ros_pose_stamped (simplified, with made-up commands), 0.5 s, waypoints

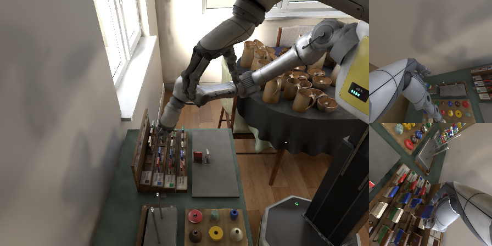R 673 -436 178, 23 -44 -87, 68 71 -18, 21, tips 14 25 134, 17 76 135, 7 49 67, -11 47 60. L 648 -89 599, 0 0 -100, -100 0 0, 104, tips 9 10 133, 25 -112 135, 6 -113 135, -11 -113 131. Base. Camera 898 335 888, -30 -71 -64, -91 41 -3
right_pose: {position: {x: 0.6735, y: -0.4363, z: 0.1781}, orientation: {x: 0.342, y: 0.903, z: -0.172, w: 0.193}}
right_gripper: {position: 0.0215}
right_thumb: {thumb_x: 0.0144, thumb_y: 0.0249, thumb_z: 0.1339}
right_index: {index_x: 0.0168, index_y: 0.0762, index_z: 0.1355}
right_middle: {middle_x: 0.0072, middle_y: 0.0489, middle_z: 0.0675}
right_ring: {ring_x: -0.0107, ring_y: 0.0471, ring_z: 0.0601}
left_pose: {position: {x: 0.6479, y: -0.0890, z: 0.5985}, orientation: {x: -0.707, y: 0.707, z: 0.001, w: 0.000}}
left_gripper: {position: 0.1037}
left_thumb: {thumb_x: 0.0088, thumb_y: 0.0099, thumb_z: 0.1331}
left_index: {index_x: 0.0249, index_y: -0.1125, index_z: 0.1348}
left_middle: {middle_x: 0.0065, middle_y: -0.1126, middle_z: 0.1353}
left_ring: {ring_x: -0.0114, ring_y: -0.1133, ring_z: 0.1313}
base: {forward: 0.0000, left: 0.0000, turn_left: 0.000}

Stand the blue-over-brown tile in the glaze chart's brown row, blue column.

right_pose: {position: {x: 0.7502, y: -0.4416, z: 0.1347}, orientation: {x: 0.195, y: 0.946, z: -0.135, w: 0.220}}
right_gripper: {position: 0.0062}
right_thumb: {thumb_x: 0.0153, thumb_y: 0.0436, thumb_z: 0.1298}
right_index: {index_x: 0.0184, index_y: 0.0581, index_z: 0.1313}
right_middle: {middle_x: 0.0072, middle_y: 0.0485, middle_z: 0.0678}
right_ring: {ring_x: -0.0107, ring_y: 0.0464, ring_z: 0.0604}
left_pose: {position: {x: 0.6484, y: -0.0886, z: 0.5983}, orientation: {x: -0.707, y: 0.707, z: 0.002, w: 0.000}}
base: {forward: 0.0001, left: -0.0001, turn_left: 0.000}
